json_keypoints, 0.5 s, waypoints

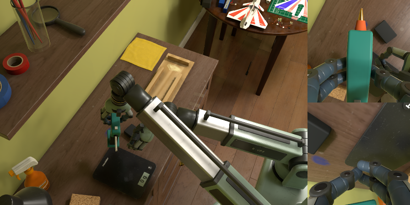R 661 24 93, 48 29 -83, -52 85 0, 0, tips 0 -3 144, 12 6 146, -12 6 146. L 715 40 248, 20 -2 -98, -84 -53 -16, 25, tips 0 21 145, 12 -21 146, -12 -21 146. Camera 292 623 1299, 25 -55 -80, -90 -44 2
{"right": {"points": [603.3, -10.3, 192.2, 665.7, 15.7, 92.5, 655.3, 32.8, 92.5], "thumb": [0.0, -2.9, 144.3], "index": [11.5, 5.9, 146.2], "middle": [-11.5, 5.5, 145.9]}, "left": {"points": [691.5, 42.0, 366.1, 696.0, 27.7, 244.9, 733.9, 51.5, 252.0], "thumb": [0.0, 21.1, 144.6], "index": [11.5, -21.3, 146.3], "middle": [-11.5, -21.2, 146.4]}}

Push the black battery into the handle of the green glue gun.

{"right": {"points": [612.2, -75.1, 194.5, 703.2, -70.9, 94.1, 611.6, 15.6, 93.8], "thumb": [0.0, -63.2, 145.1], "index": [11.5, 62.2, 146.1], "middle": [-11.5, 61.8, 146.6]}, "left": {"points": [667.2, 4.6, 380.4, 681.2, -6.9, 260.8, 705.2, 10.9, 265.8], "thumb": [0.0, -11.0, 129.1], "index": [11.5, 6.1, 134.3], "middle": [-11.5, 6.3, 134.4]}}
